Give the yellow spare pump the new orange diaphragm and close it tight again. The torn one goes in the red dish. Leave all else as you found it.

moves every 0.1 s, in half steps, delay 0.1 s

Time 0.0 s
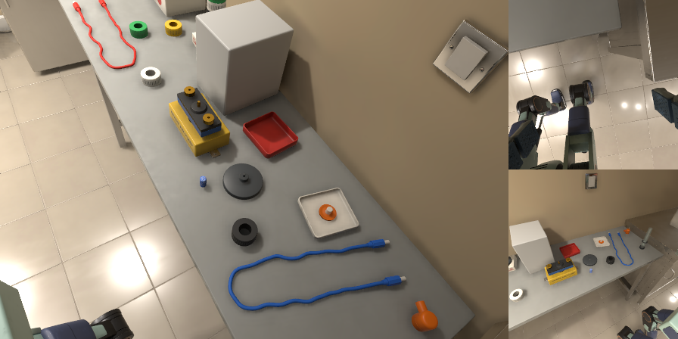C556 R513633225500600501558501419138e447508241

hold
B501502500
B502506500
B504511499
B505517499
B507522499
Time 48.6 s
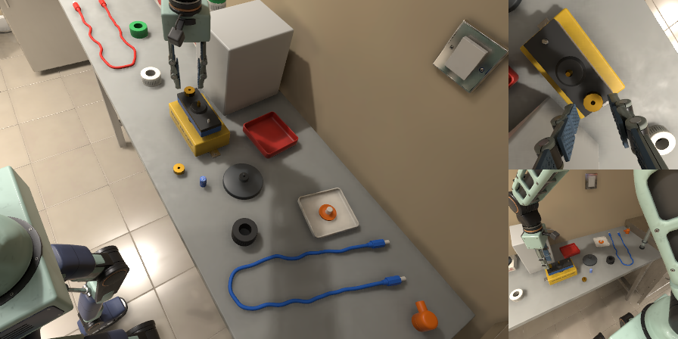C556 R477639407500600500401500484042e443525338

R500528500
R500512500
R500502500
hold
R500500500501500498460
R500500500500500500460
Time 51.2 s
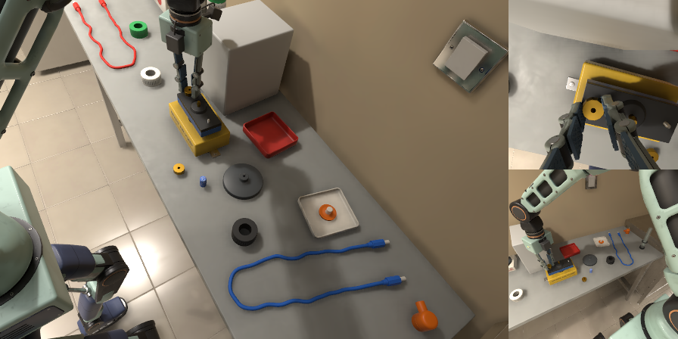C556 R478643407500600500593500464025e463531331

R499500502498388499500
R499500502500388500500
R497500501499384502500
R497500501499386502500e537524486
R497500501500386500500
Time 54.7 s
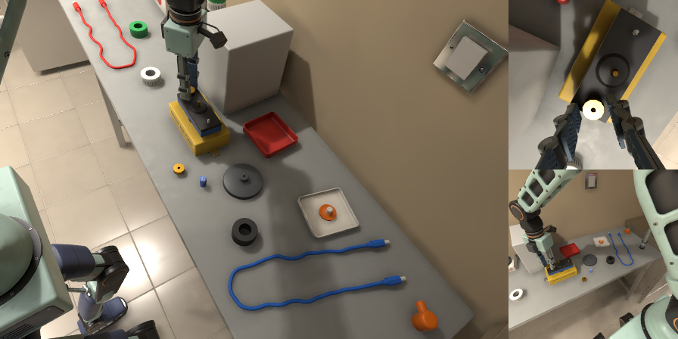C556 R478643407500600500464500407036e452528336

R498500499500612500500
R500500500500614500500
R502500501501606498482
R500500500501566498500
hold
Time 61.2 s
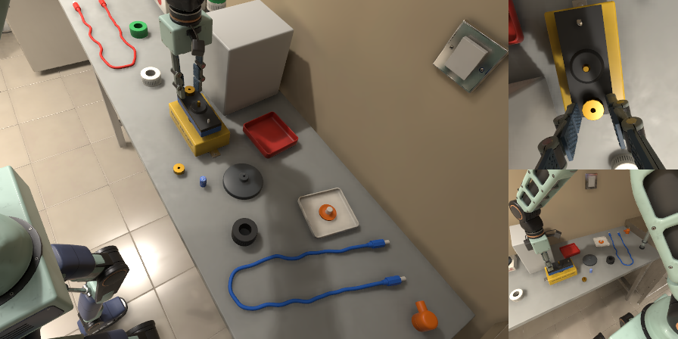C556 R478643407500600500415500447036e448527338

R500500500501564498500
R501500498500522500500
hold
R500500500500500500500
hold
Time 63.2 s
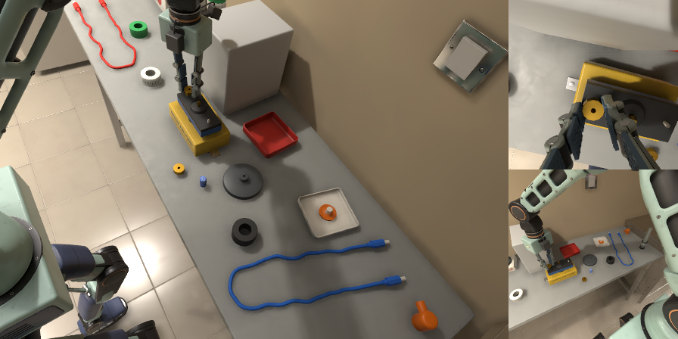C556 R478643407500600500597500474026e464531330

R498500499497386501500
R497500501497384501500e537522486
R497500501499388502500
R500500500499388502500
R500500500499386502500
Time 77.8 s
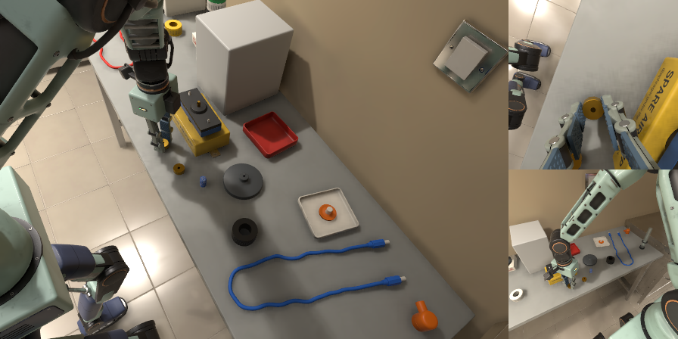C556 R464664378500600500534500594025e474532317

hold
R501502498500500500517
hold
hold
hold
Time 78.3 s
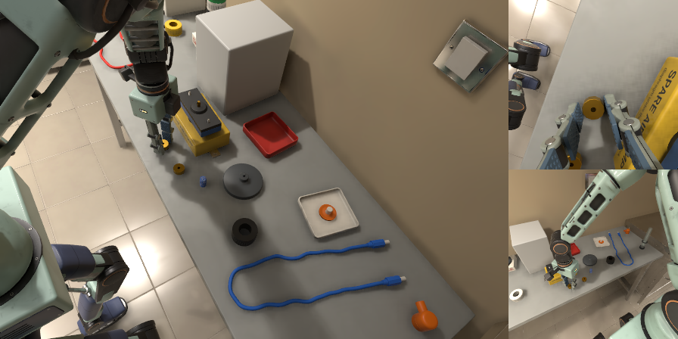C556 R464665378500600500534500594038e474532317

hold
hold
R499490502
R499472502500502500500
R500448500500510500500
R501426498500520500500
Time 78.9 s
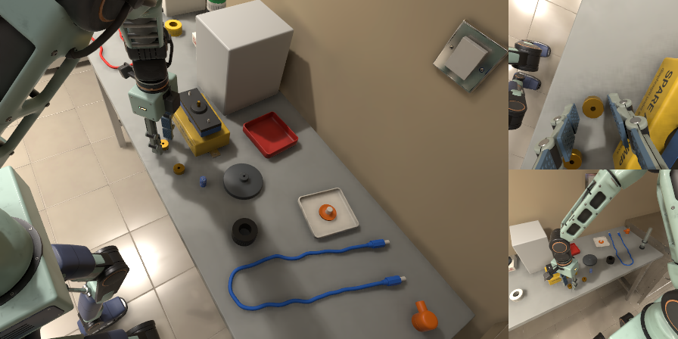C556 R464662378500600500534500594042e473530316

R507412505500530500500e466462459
R516396515500540500500
R535406531499546502500
R559432553499550502500
R574464565497546501534
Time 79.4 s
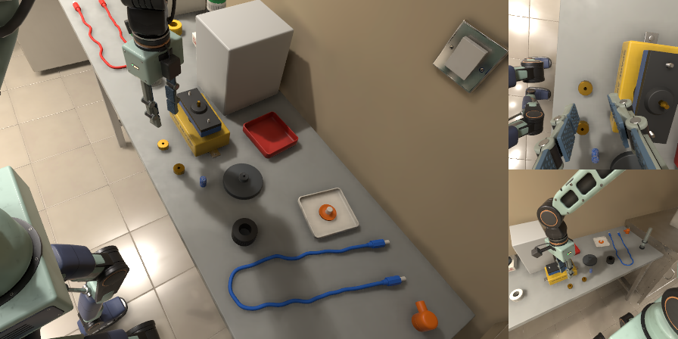C556 R469636383500600501565499576042e464522308

R576488565498538499500
R558506550501528498500
R534518528501520498500
R515520512501512498500
R505512504
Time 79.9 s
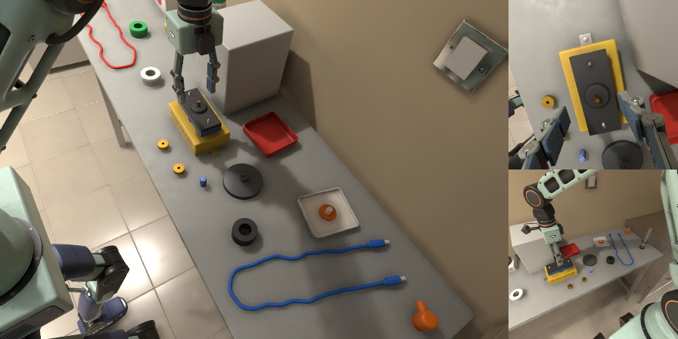C556 R484635396500600499584501554077e470529318

R502502501
hold
hold
R500518500500502500500
R501538498
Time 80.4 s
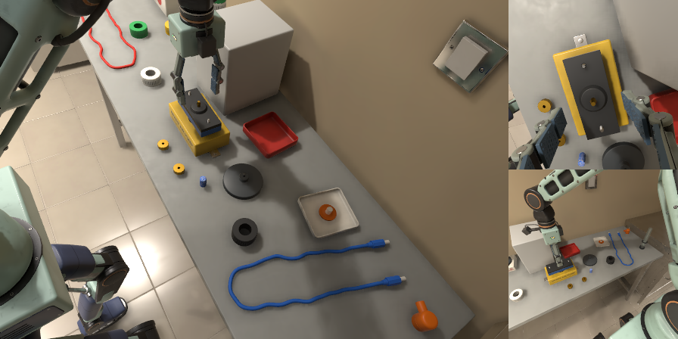C556 R484636396500600500584500554076e470529318

R501550498
R500548500
R500542500e518518509
R500536500
R501520498
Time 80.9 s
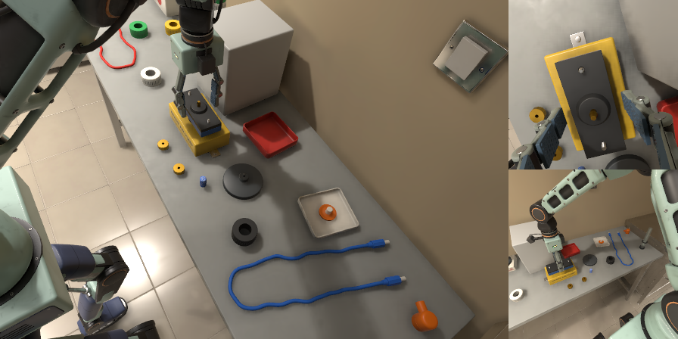C556 R485648396500600500585500553076e474533321

R498506499
hold
R502500501502500501468
hold
R500500500500500500500
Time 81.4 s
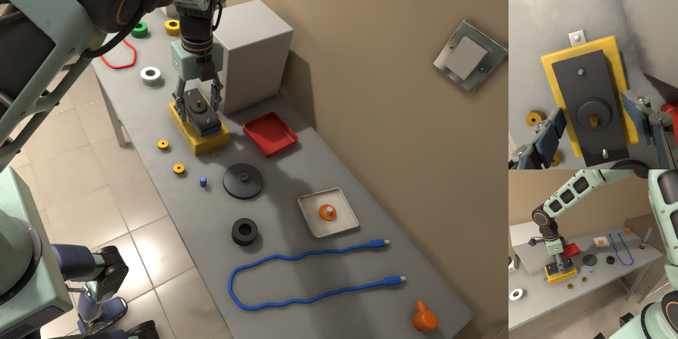C556 R485650396500600500585500553075e475534321

hold
hold
hold
hold
hold
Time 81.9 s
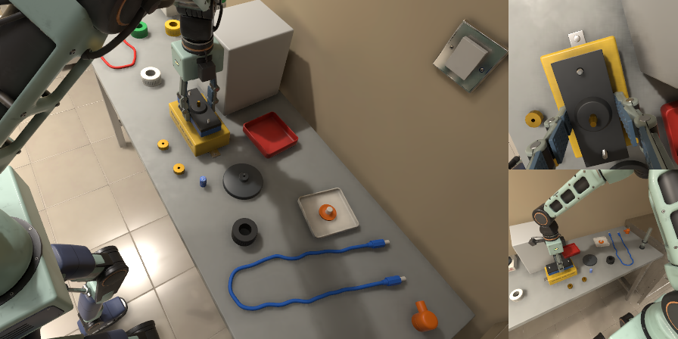C556 R485650396500600500585500553055e475534321

R500484500
R500466500
R500444500
R497428501
R479428505
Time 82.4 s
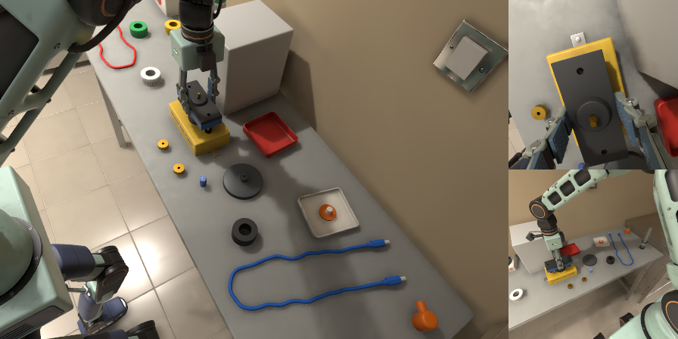C556 R485642396500600500585500553055e473532319

R457444511
R428468521
R401488529
R388504530
R390516531e474502535
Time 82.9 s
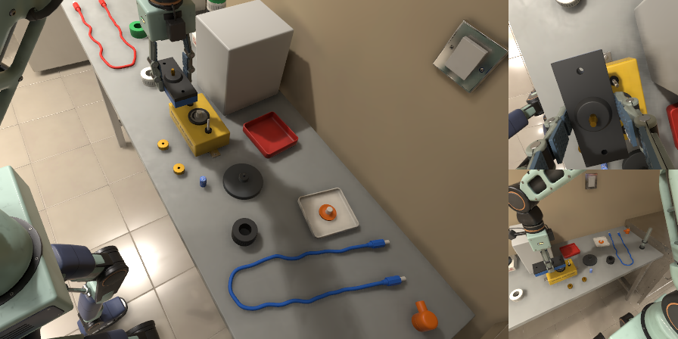C556 R466632401500600500585500553055e464525320

R408542527e488516543
R428570520
R455594511
R481602504
R496592500
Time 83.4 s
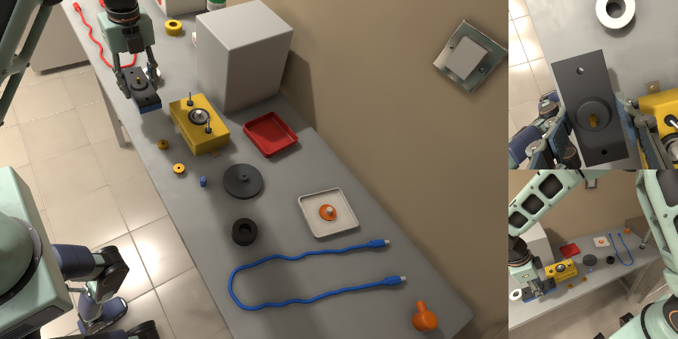C556 R447649406500600499585500553055e460530333

R500570500
R500546500
R500528500
R501512498
hold
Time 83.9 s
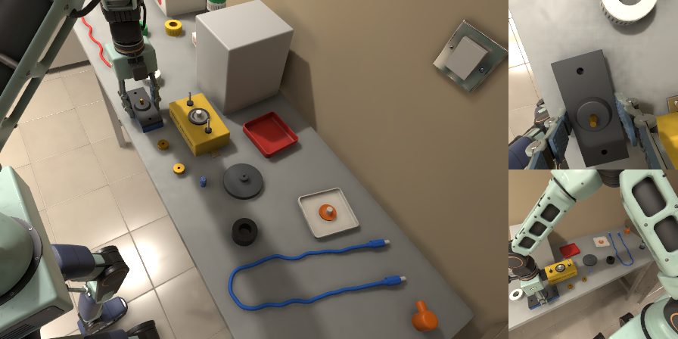C556 R446664406500600500585500553055e463538341

hold
R500502500500500500521
hold
hold
hold
hold
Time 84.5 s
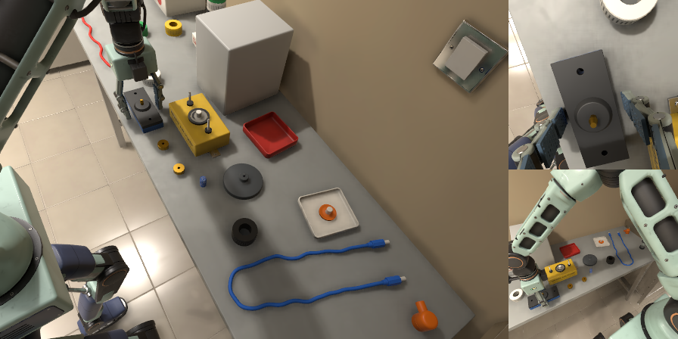C556 R446665406500600500585500553077e463538341

hold
R500490500
R500472500
R502446501
R502420501e495466462
R511406498e494462453
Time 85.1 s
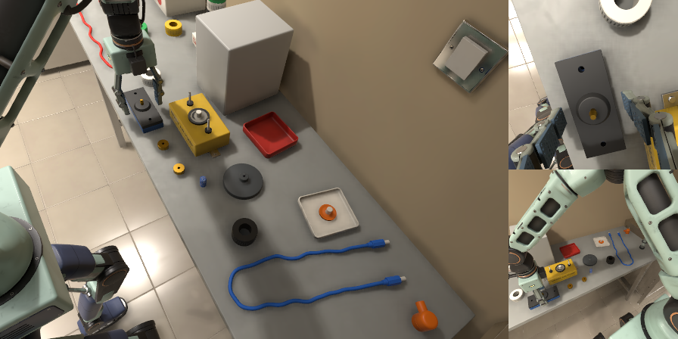C556 R447656406500600500585500553077e461533336

R531402493e495462447
R555418485500500500460e503472448
R584446477
R602472473
R610490471
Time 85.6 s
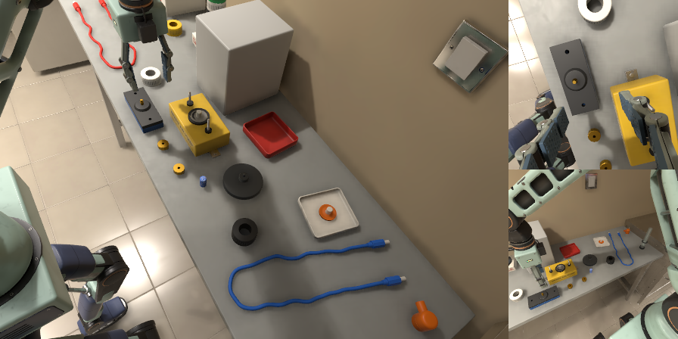C556 R458636403500600501585499553065e462526324

R601502472
R589510474498500499500
R564518484
R533528491
R511524498
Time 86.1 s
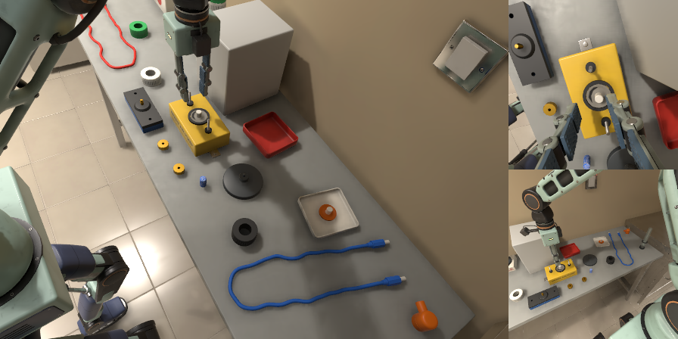C556 R483637396499600500585500553037e470529318

R503512499
R500502500
hold
hold
R500514500
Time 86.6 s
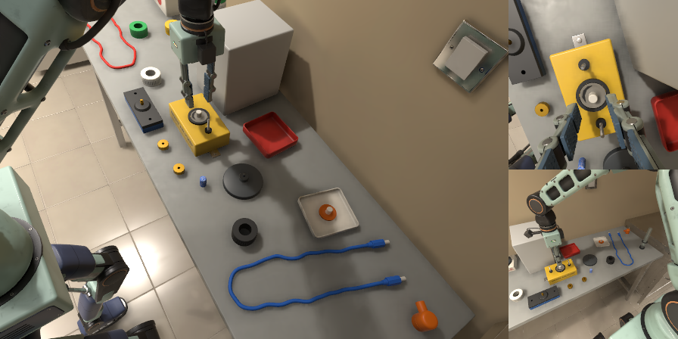C556 R485640396500600500585500553037e471530318

R500530500
R500538500
R498540499
R498536499
R500526500
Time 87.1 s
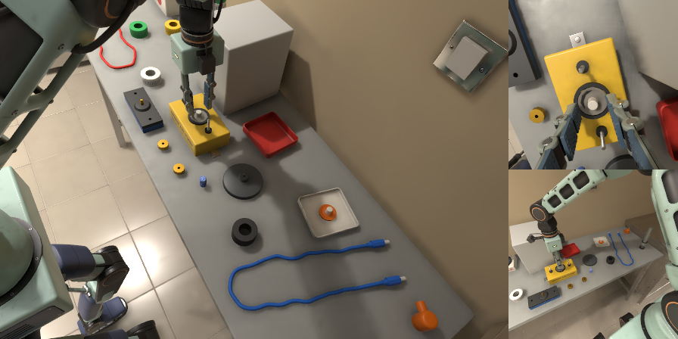C556 R484647396500600500585500553037e473533321

R500514500
hold
R500500500
R500500500500500500472
hold
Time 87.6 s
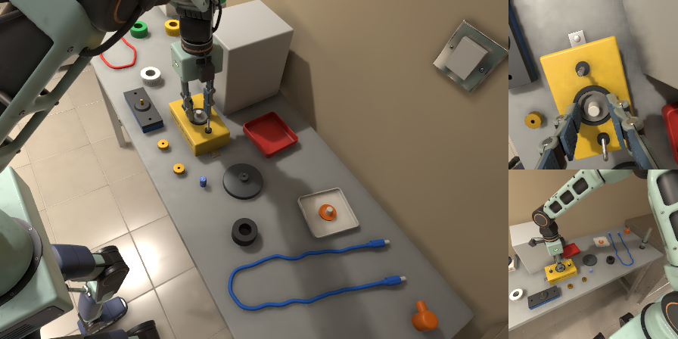C556 R484651396500600500585500553037e474534322

hold
hold
hold
hold
hold
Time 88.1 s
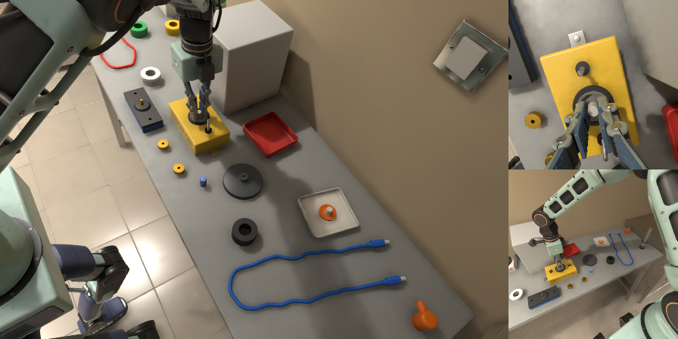C556 R484651396500600500585500553013e474534322

R500500500500500500490
hold
hold
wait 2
R500482500
R503460499e496488483
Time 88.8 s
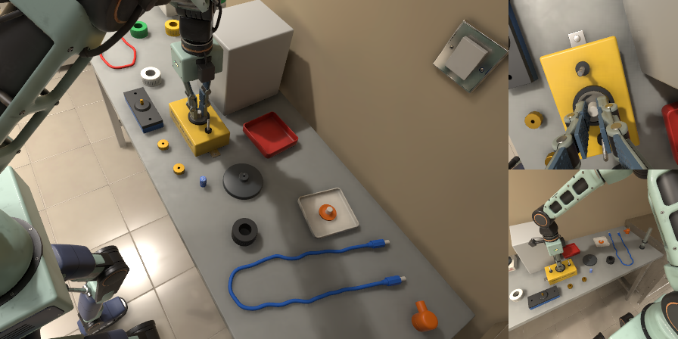C556 R484651396500600500585500553013e474534321

R513438499
R530428499
R563444498
R598472497
R619492496
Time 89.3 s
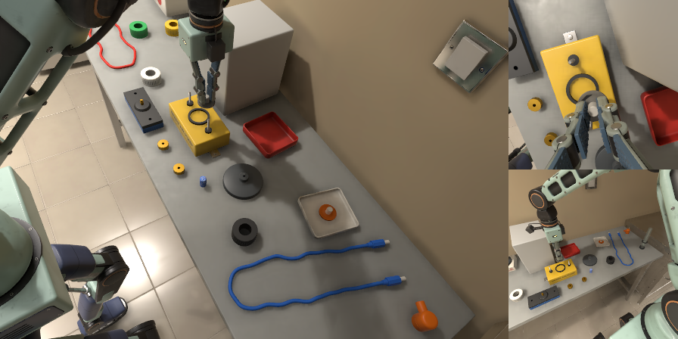C556 R495635396500600500585500553013e475533317

R622502495
R622510495
R617522496
R596548496
R565570497e535560514
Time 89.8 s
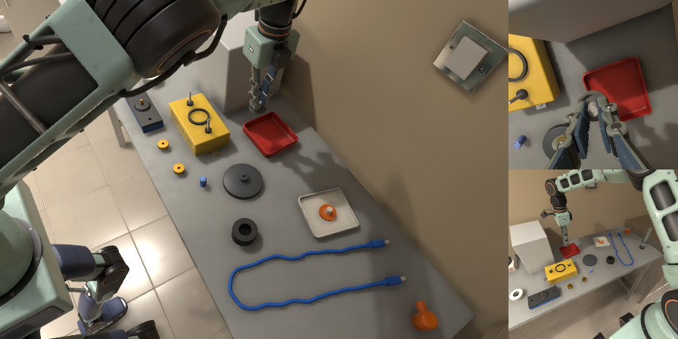C556 R524637394499600500585501553013e485545319

R534568500e524544509
R510548502e513522505
R499526502
hold
hold
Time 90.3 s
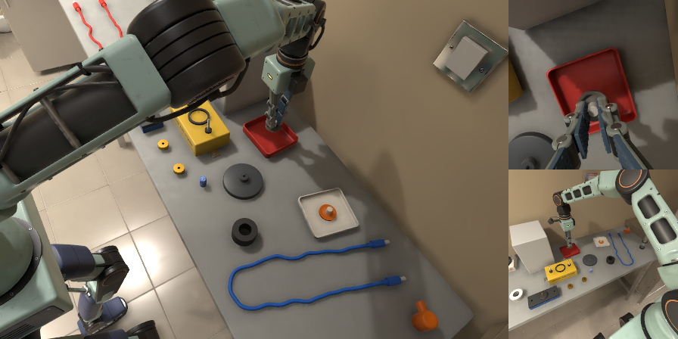C556 R533651394500600500585500553013e491555321

hold
R500514500
R500532500
R500542500
R500542500
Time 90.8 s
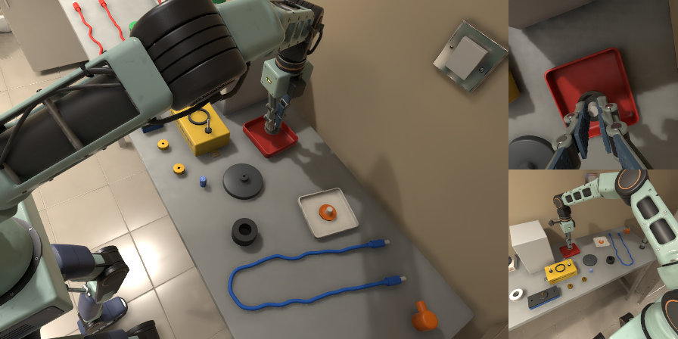C556 R533655394500600500585500553013e492557322

R500534500
R500522500
hold
R500504500
hold
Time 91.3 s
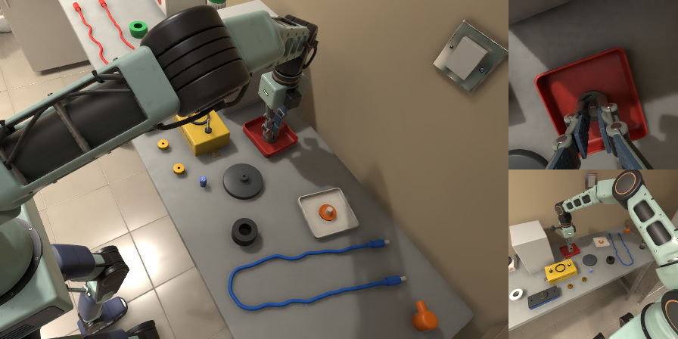C556 R533663394500600500585500553013e493560323

hold
R500500500500500500523
hold
hold
hold
hold
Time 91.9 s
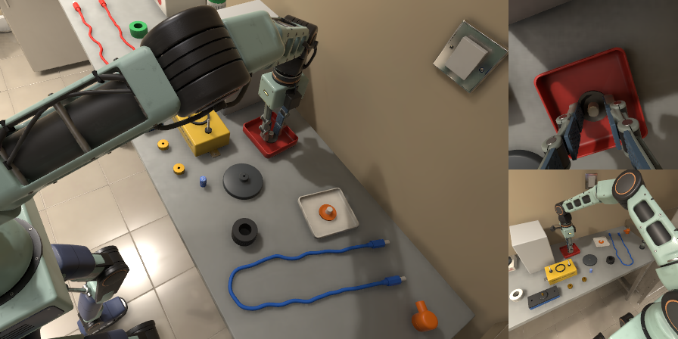C556 R533663394500600500585500553036e493560323

hold
R500496500
R500480500
R501458496
R508432484
R519418467
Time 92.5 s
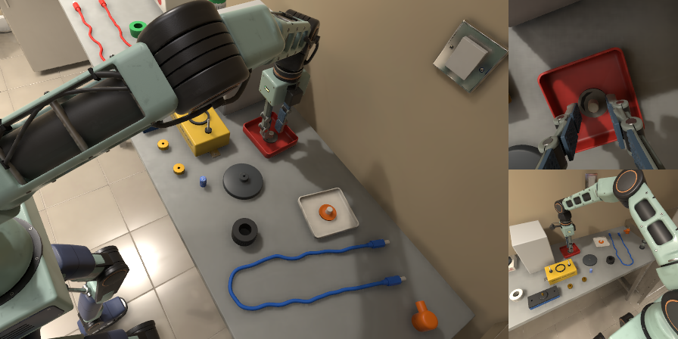C556 R534658394500600500585500553036e492558322

R536436441
R552464415e510482442
R559486401e516492436
R563496398e515496439
R563500398e513500443
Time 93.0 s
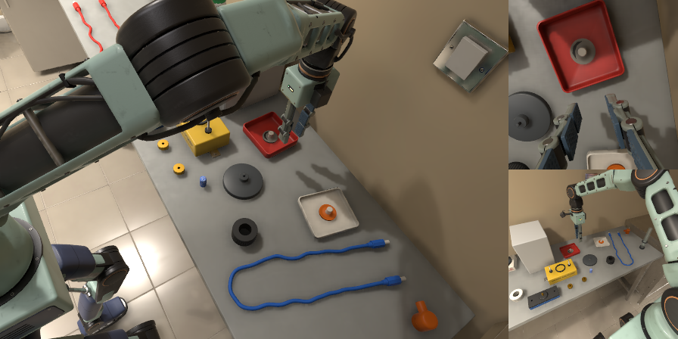C556 R546644373500600501585499553036e493550306

R561502397e515506444
R560502399
R559502401498500499500
R553514413
R541530432
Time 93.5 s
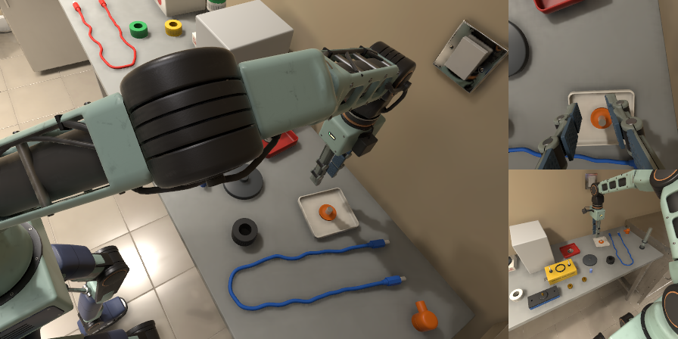C556 R563645346500600501585500553036e496552292

R524538460
R511536483
R503522499
hold
hold
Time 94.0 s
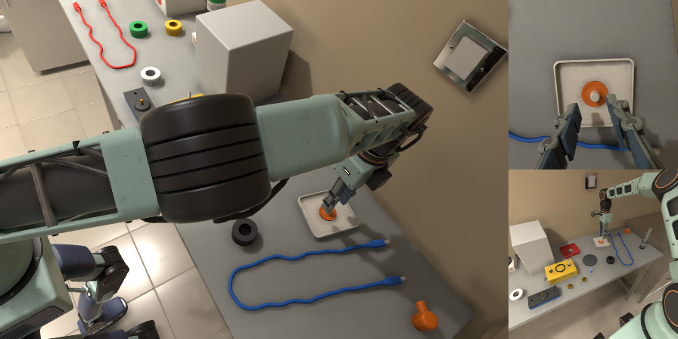C556 R567653338500600500585500553036e498556290

R498498499
hold
R500502500
R501512503
R502524505
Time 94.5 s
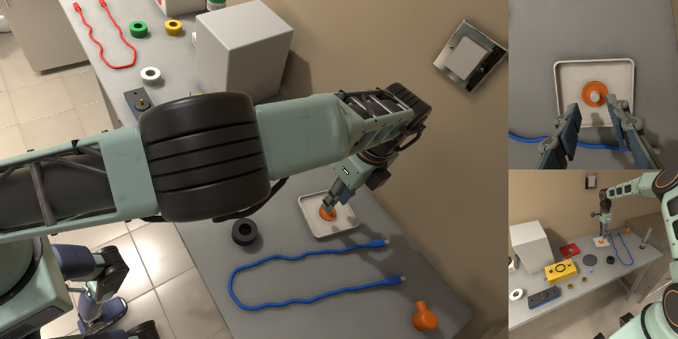C556 R567653338500600500585500553036e498556290

R502534505
R501536503
R500532500
R500524500
R500514500
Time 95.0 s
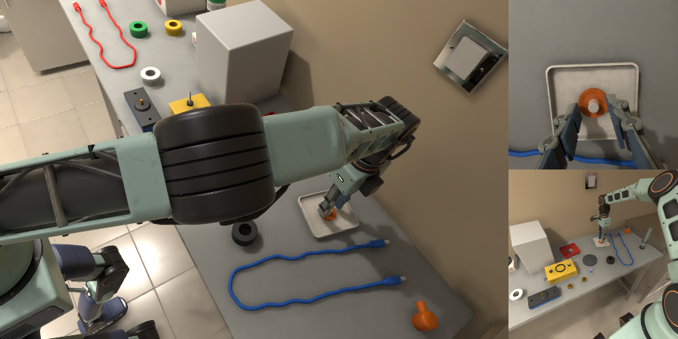C556 R568661339500600500585500553036e500560291

hold
hold
R500500500500500500473
R500500500
hold
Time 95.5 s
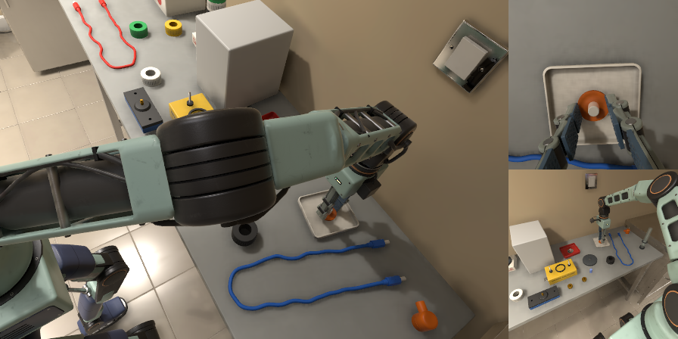C556 R567663339500600500585500553032e501561291

hold
hold
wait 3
R500500500500500500490
hold
hold
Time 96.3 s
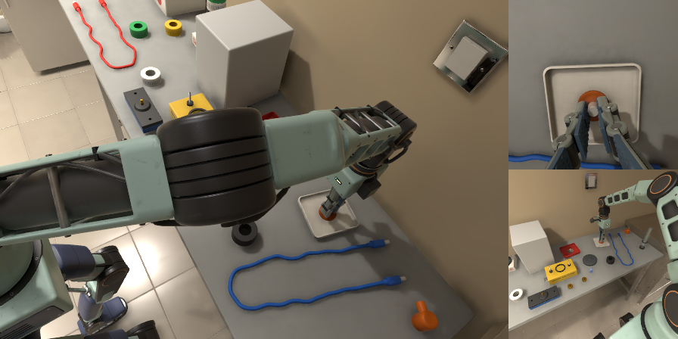C556 R567663339500600500585500553013e501561291

hold
hold
R500476500
R500450500e492482493
R497418501
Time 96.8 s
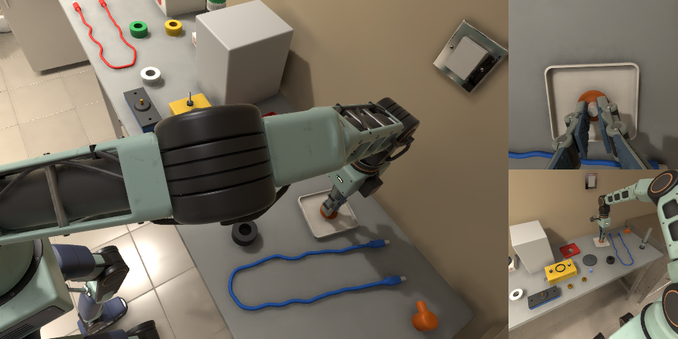C556 R568659339500600500585500553012e500560291

R489398506
R465400525
R438418545
R415450560
R401478569
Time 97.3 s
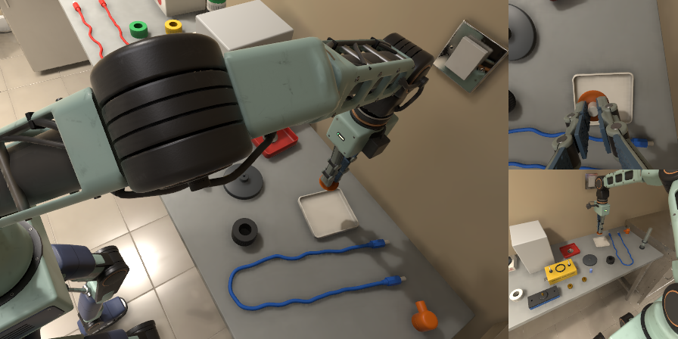C556 R558635346501600500585499553012e493546291

R396496571e468460518
R397500572e471468519
R396500569
R395500573
R397500572
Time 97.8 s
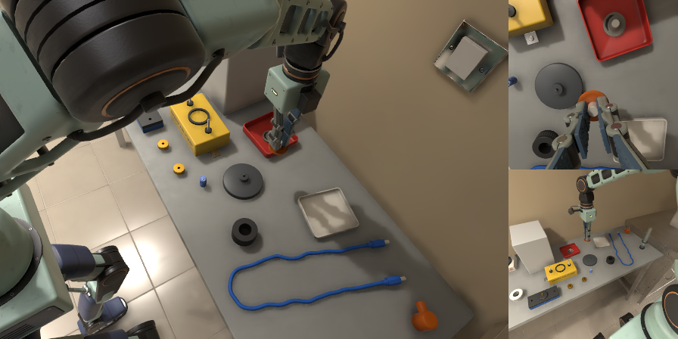C556 R529634365501600500585500553012e483534297

R397500572
R397500572
R398500570e479490537
R396500571
R401506567
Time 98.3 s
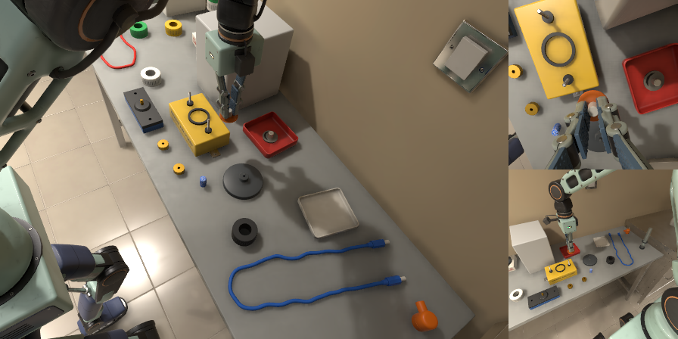C556 R497634387501600499585500553012e473529310

R421532555
R444556539
R471560519
R492546505
R498526499502500501500
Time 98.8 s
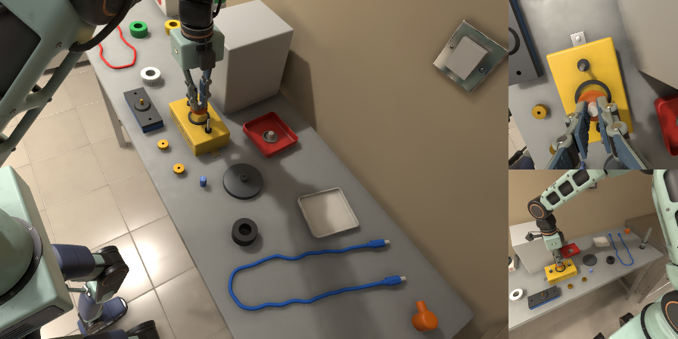C556 R484645396500600499585500553012e473532320

hold
hold
hold
R502508501
R502518501
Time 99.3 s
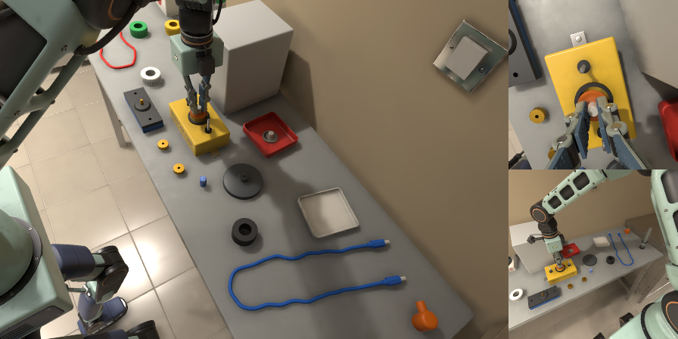C556 R484647396500600500585500553012e474533320

R502522501
R502518501
R500510500
hold
hold
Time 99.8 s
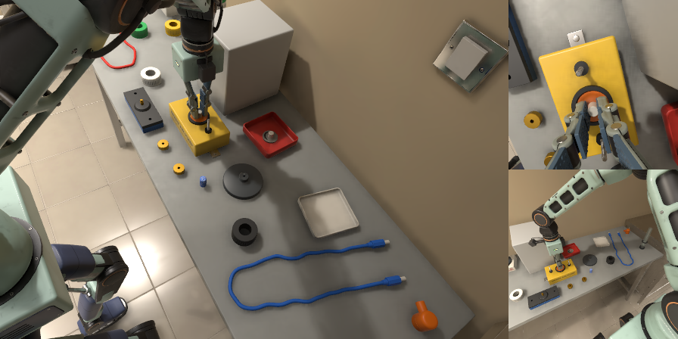C556 R485651396500600500585500553012e475535322

R500500500500500500524
hold
hold
hold
hold
